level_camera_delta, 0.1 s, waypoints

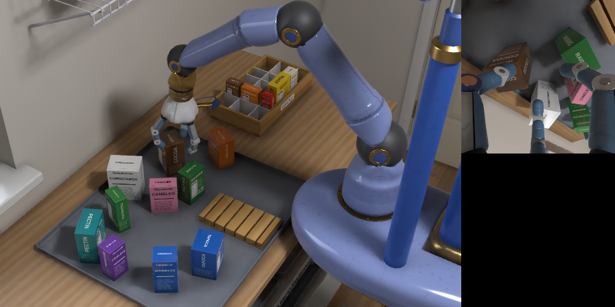R -121 1133 1373, -8 100 1, -28 -1 -96, 67, tips 0 -41 146, 36 21 146, -36 21 146. Base. Camera 1273, 1 65 76, 100 -1 0

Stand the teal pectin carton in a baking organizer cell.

R449500438500494502499t500500500i500500500m500500500 B500501500
